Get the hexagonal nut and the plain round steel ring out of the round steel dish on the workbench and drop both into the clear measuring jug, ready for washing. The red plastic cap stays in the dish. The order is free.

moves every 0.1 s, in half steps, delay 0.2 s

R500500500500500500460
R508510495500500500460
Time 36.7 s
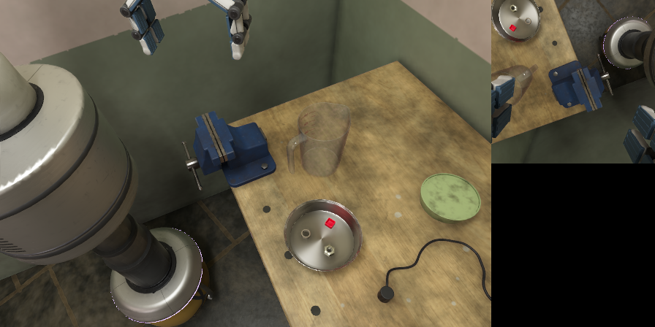C554 R473569350500600500403500525120e399468354

R518524485500500500460
R536544470500498500460
R555564458500496500460
R563576453500496500460
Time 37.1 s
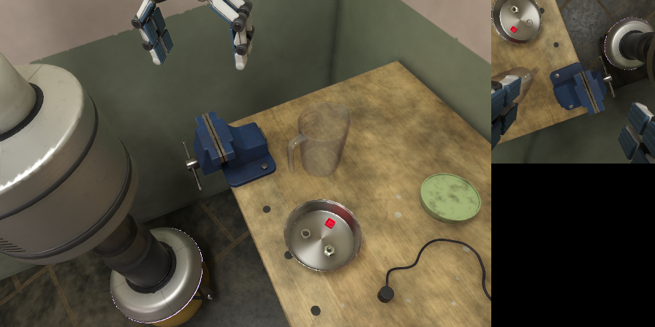C554 R475572348500600500403500525107e402469354

R564580452500494500460
R562582451498494499460
R562584451499494497460
R563582453499494497464
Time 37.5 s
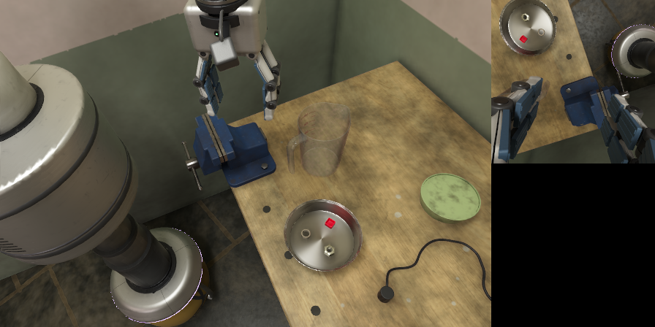C554 R488588338499600500402499521070e419477349

R563586453499494497500
R560586454498494499500
R557588455498492499500
R556590457499492497500
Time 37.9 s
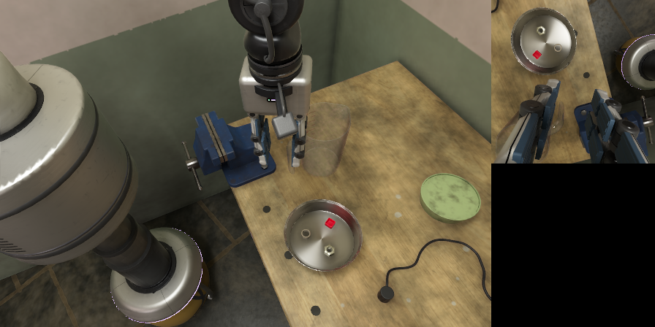C554 R501606328499600500401499517033e435491343

R555592458501494498500
R550594462501494498500
R547598465499494497500
R541598471
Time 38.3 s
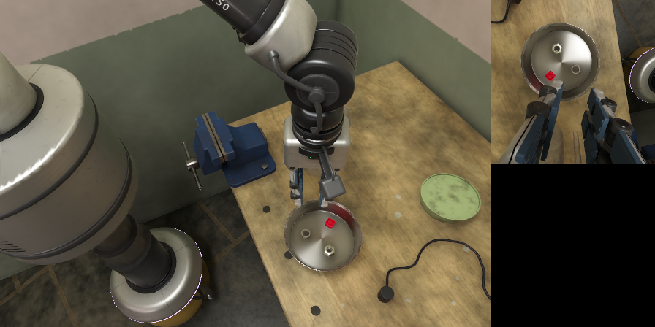C554 R513626319499600501401499512029e449509336

R533598476498496499500
R521580484
R510558492
R504530498
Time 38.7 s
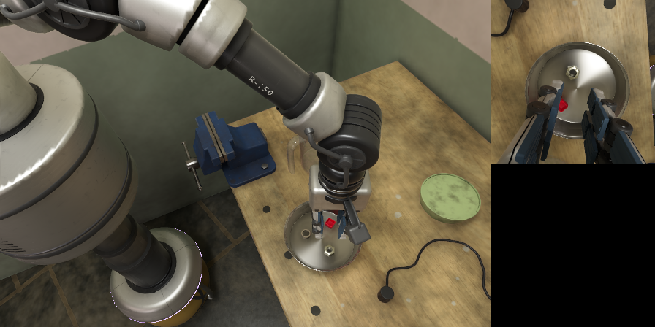C554 R520644314499600500400499509029e457532332

hold
R502500501
hold
hold
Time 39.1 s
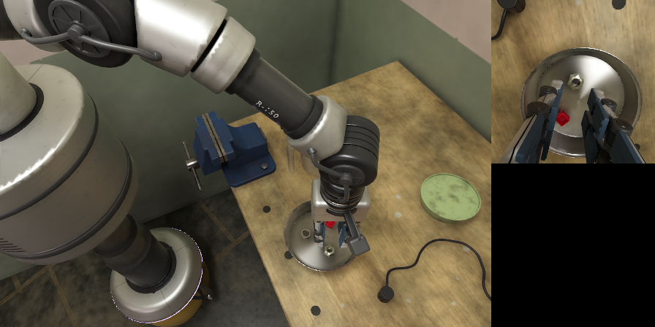C554 R521652313499600500400499508029e458540331

R500510500500502500500
R502528501500508500500
R500542500500510500500
R500548500500508500500
R500542500
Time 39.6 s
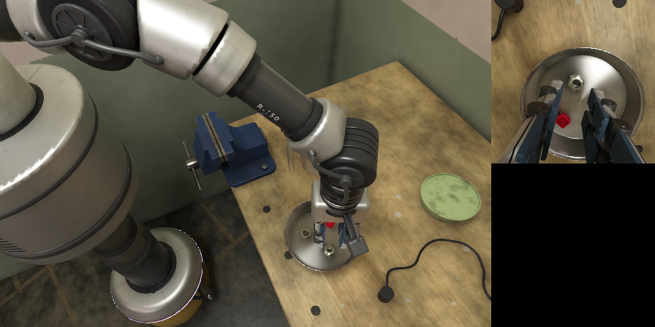C554 R521655313500600500401500511029e458542331

R500528500
R500514500
hold
hold
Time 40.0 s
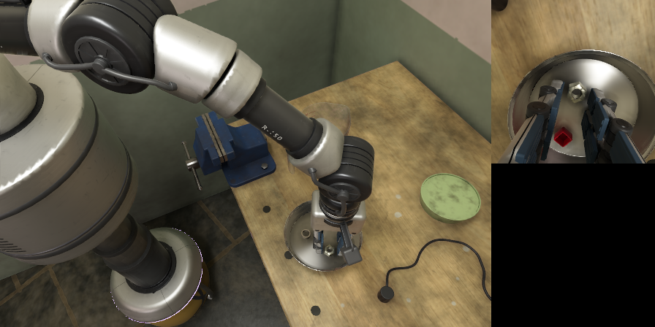C554 R522663313499600500401499514029e459549331

R500500500500500500471
hold
hold
hold
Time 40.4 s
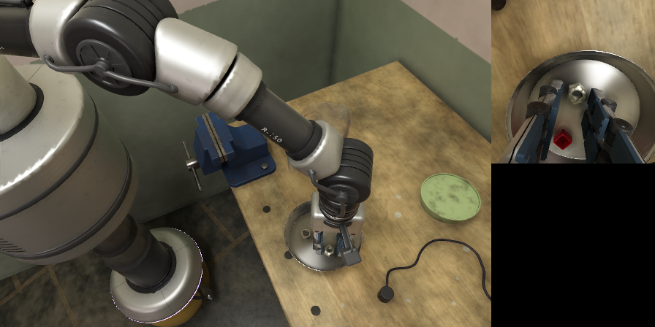C554 R521664313500600500401500514029e459550331

hold
hold
hold
hold
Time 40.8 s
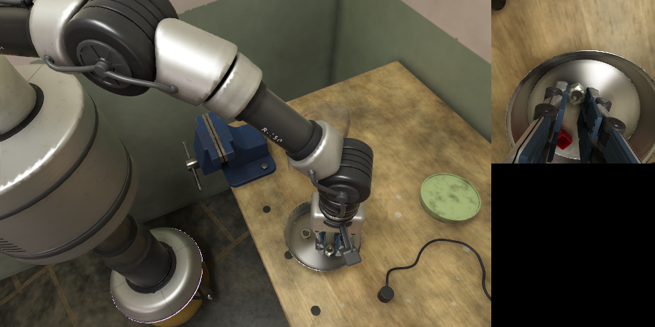C554 R521664313499600500401499514019e459550331

hold
hold
R500478500
R502452501
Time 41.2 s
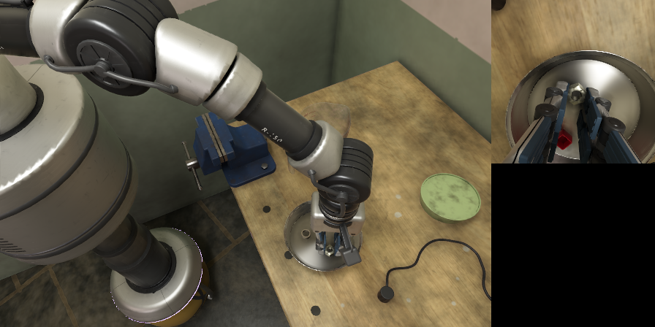C554 R521664313499600500401499514018e459550331

R502418508
R499398518500500500500
R502390532
R501396545
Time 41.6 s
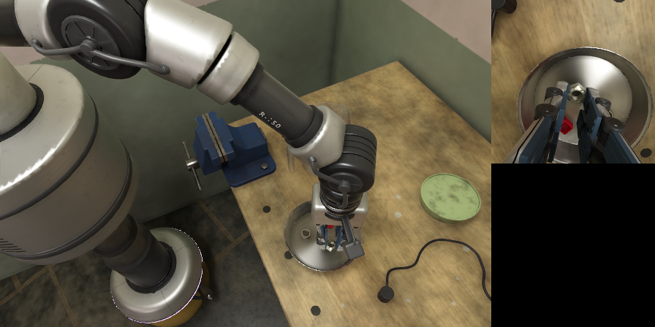C554 R522655313500600500401500514018e458541331

R503406565
R506418580
R507438597
R505460605
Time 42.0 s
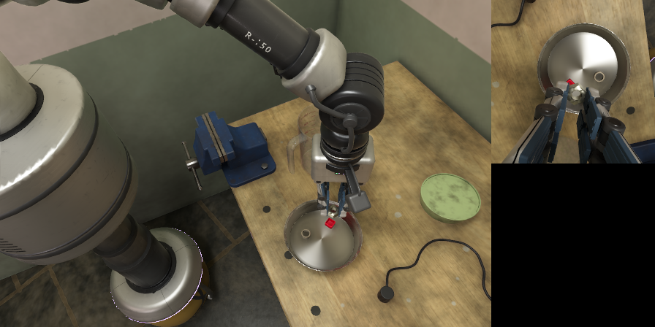C554 R522632322500600500401500514018e455522337

R507478614
R506490615
R505498612
R506502604
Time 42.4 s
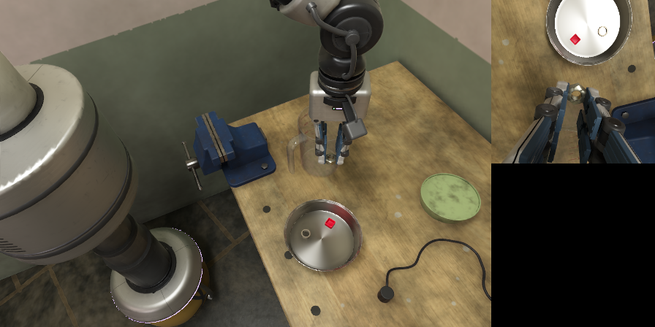C554 R523623344500600499401500514018e454515350

R505506577
R504506549
R501502522
hold
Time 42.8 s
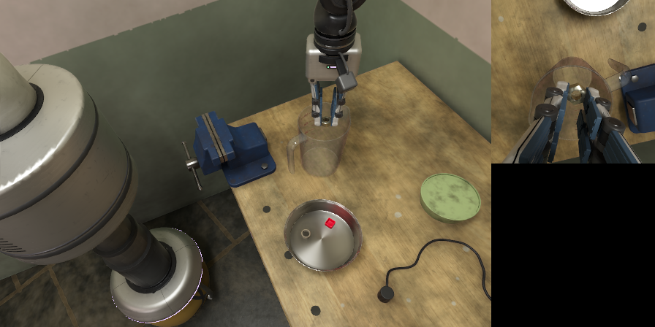C554 R524623366500600499401500514018e454516361

R500500500
hold
hold
hold
R500520500
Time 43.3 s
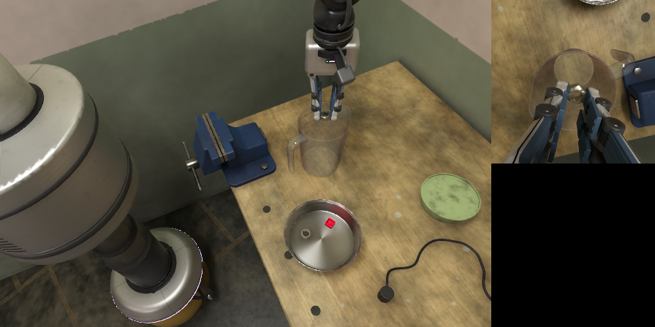C554 R525623369500600500401500514018e454517362

R500544500
R500574500
R501588498
R499590497
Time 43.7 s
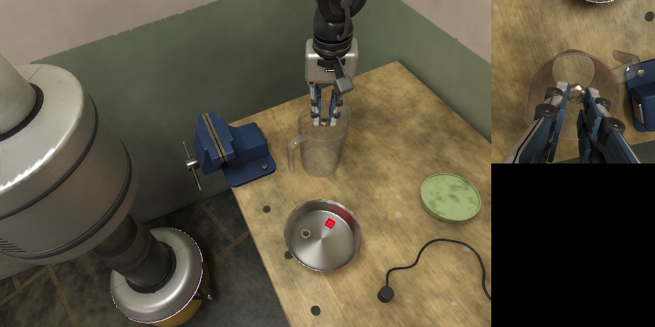C554 R525629369500600500401500514018e456520363

R500580500
R500558500
R500534500501500498510
R500514500
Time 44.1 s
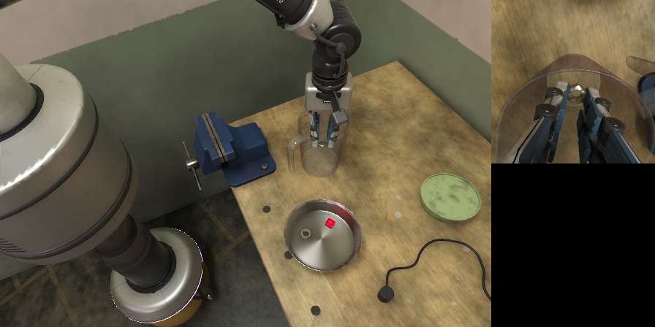C554 R525646368499600500401499514018e460532363

R500504500500500500500
hold
hold
hold
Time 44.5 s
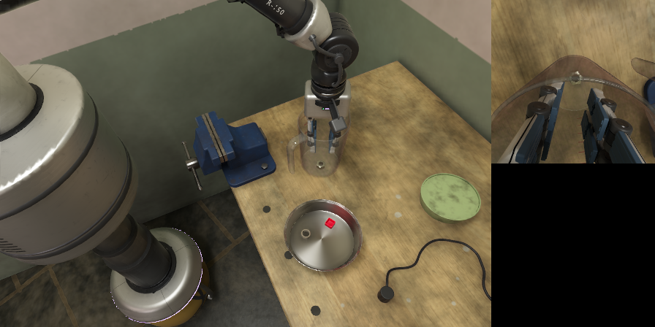C554 R525650368500600500401500514028e460535363

R500480500
R500458500
R500426500
R498406499
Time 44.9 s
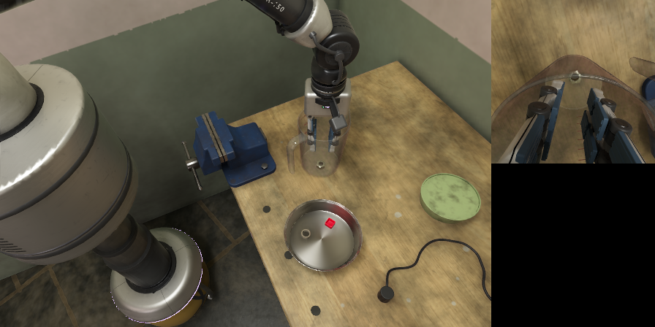C554 R525648368500600500401500514028e460534363

R500394493
R495400481
R486422452500496500500
R480446423500492500500
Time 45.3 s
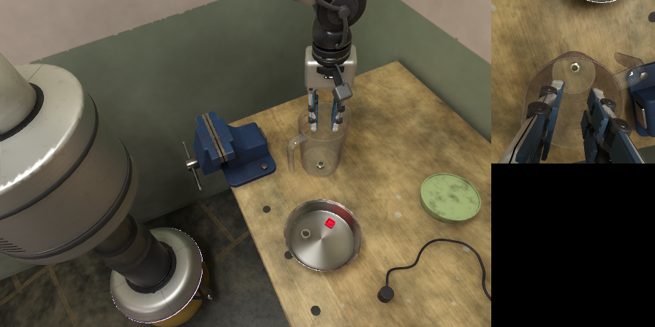C554 R524631368500600500401500514028e456521362

R475476401499488502500
R475500397499486502500
R475522397500482500500
R475534401500482500500
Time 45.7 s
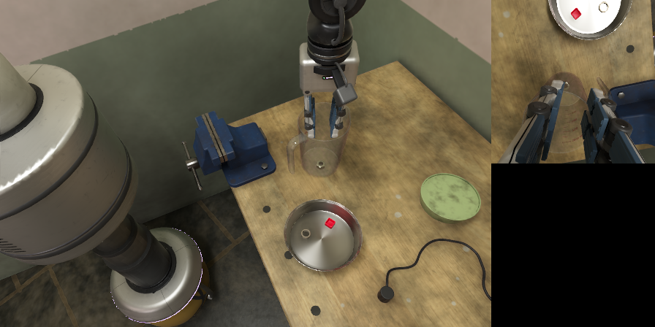C554 R520618351500600500400500508028e451510354

R475548406499482502500
R477560414499482502500
R480572423500484500500
R483580431498486499500
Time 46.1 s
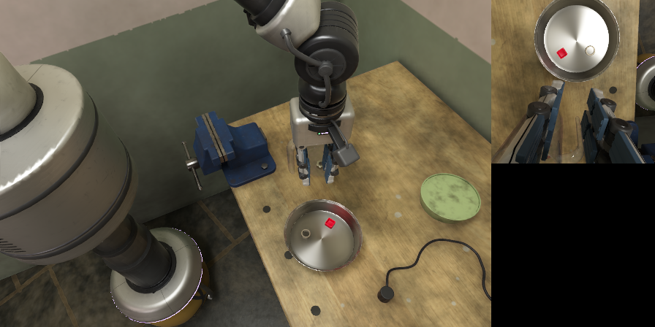C554 R515627330500600500400500494028e451511343

R487586448498488499500
R491584464498492499500
R494564483500496500500
R498540492
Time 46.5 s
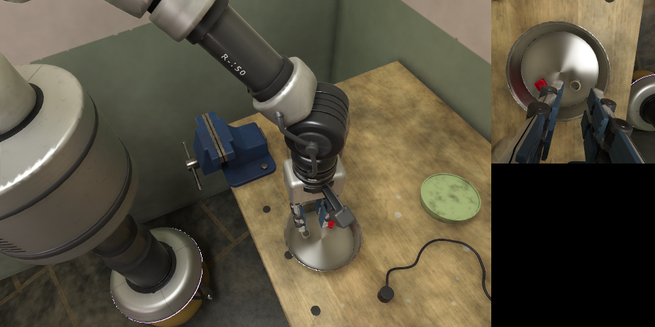C554 R511644317500600500401500484028e454521333

R501518498498500499500
hold
hold
hold
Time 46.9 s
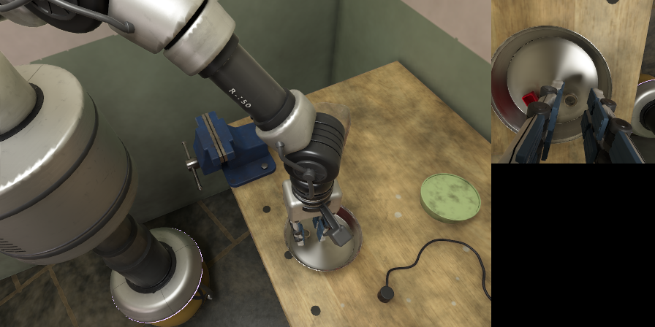C554 R511652315500600500401500483028e456529331

R499516502
R501536503
R501548503
R499550502
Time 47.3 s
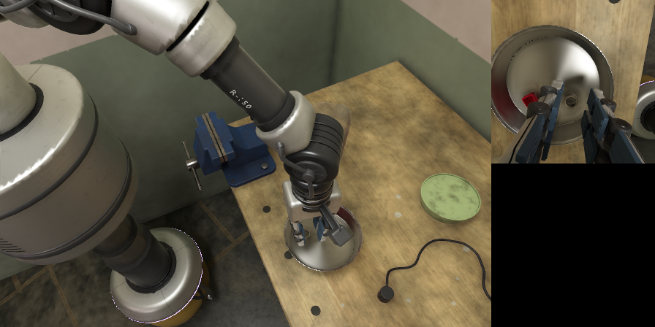C554 R511654315500600500401500483028e456530331

R497538501
R500524500
hold
hold
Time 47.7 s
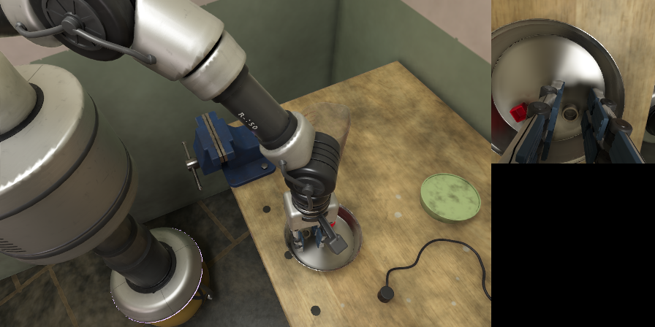C554 R511663316500600500401500483028e458537331

hold
R500500500500500500471
hold
hold
hold
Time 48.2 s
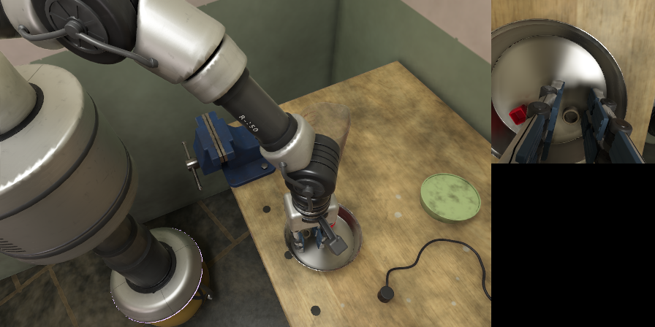C554 R511664316500600500401500483028e458539331

hold
hold
hold
hold
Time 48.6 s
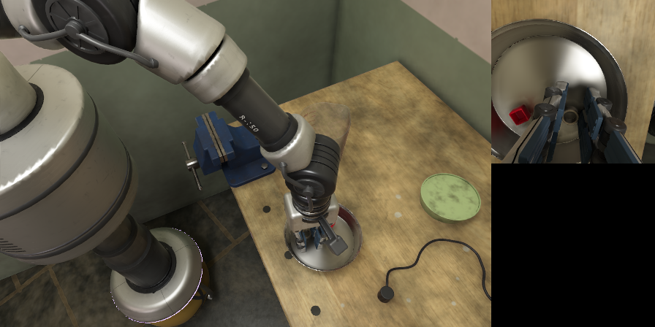C554 R511664316500600500401500483020e458539331

hold
hold
hold
hold
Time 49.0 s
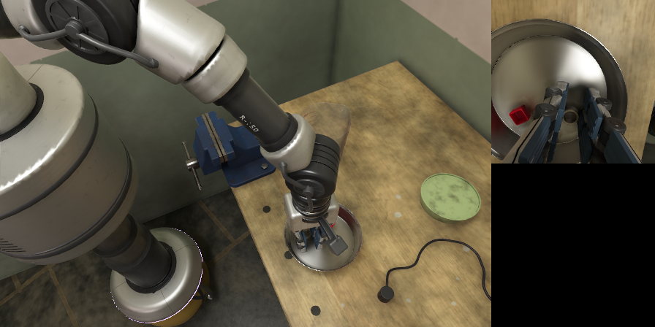C554 R511664316500600500401500483019e458539331

R500482500
R500462500
R501432503
R500412507
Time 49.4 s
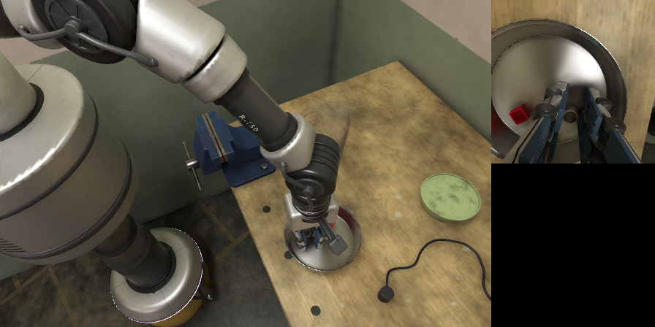C554 R511663316500600500401500483019e458538331

R504398516
R505400526
R510406538
R516412551
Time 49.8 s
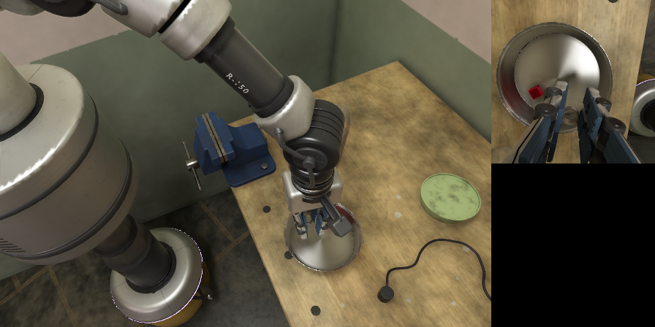C554 R511645317500600500401500483019e454523333

R519428570
R521448582
R524466593
R528480598
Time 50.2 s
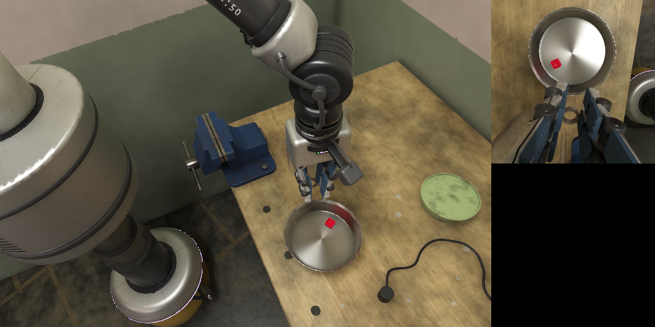C554 R513628326500600500401500483019e451511340

R526492601
R525500599
R525504594
R522508585
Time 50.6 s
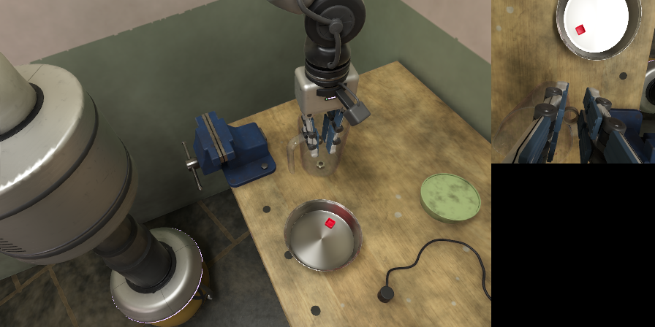C554 R519622348500600499401500483019e452511352

R517508561
R510506538
R504502516
hold
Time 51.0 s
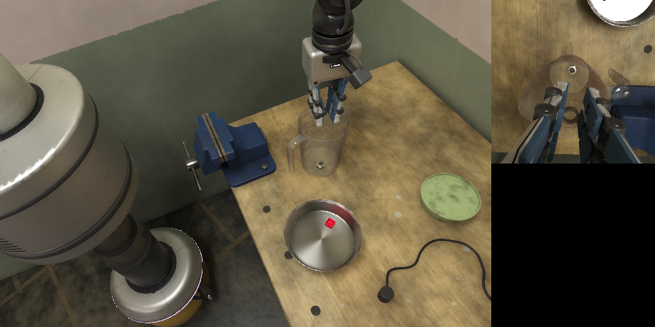C554 R524623366500600499401500483019e454516361

hold
R500500500
R500504500
R500520500
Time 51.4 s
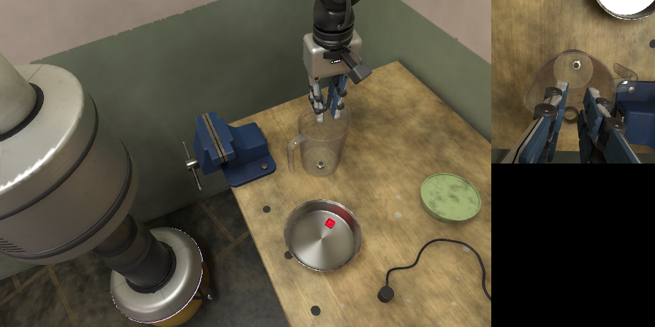C554 R524623368500600500401500483019e454516362

R500542500
R500572500
R500590500
R500592500
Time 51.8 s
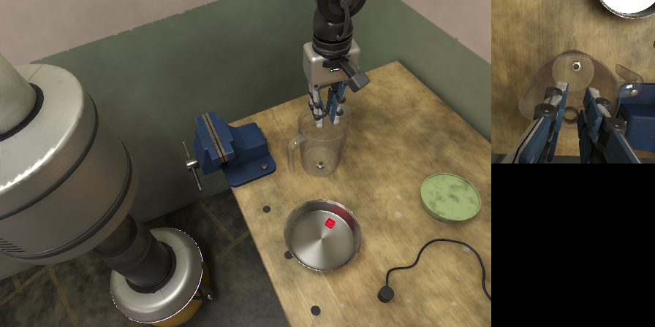C554 R524629368500600500401500483019e455519362

R500580500
R500558500
R500536500501500498510
R500516500
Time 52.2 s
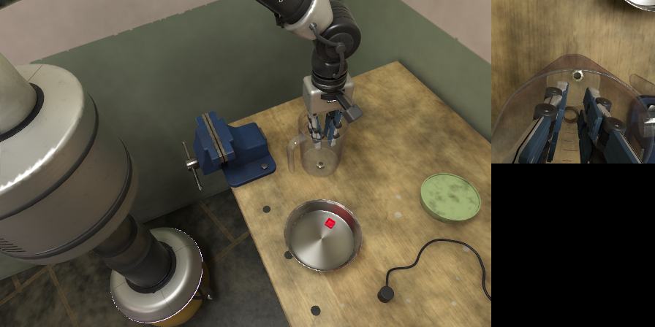C554 R524647368500600500401499483019e459532363

R500504500500500500500
hold
hold
hold
